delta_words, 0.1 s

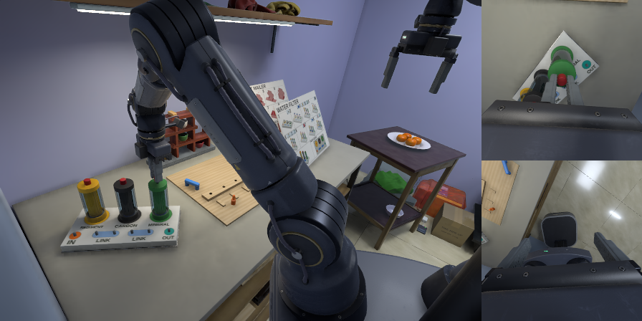R 444 117 642, 0 100 0, 99 0 -12, 110. L -212 423 602, 0 100 0, 69 0 -72, 16. Base. Camera 603, 4 50 86, 100 -8 0

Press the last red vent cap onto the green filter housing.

R right 0 tipaway 0 L down 10 away 1 tipaway 0 close 8 B500500500
